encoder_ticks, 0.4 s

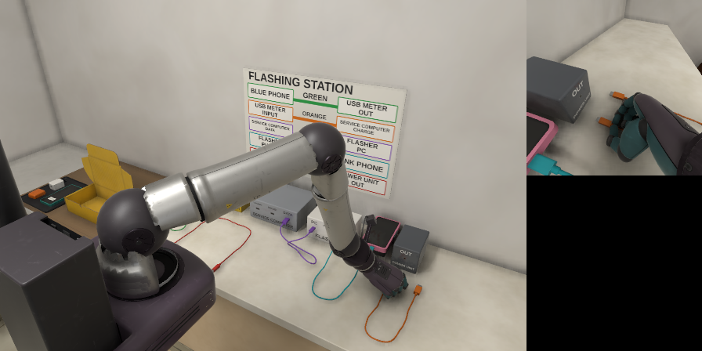R joints 34 79 13 78 55 -32 4, 618 -302 926, 49 6 -87, 0 -100 -7, 0, tips 18 38 106, 19 55 107, 6 43 71, -10 40 62, -21 39 57. Torso joints 936. Base. Camera -258 -480 1723, 73 50 -47, 56 -83 -2
2430,2942,2199,2936,2677,1684,2096,0,18,38,106,19,55,107,6,43,71,-10,40,62,-21,39,57,936,0,0,2048

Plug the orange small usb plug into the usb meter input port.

2431,2936,2198,2942,2678,1685,2095,0,18,47,101,21,46,103,6,43,66,-10,40,59,-21,40,54,936,0,0,2048
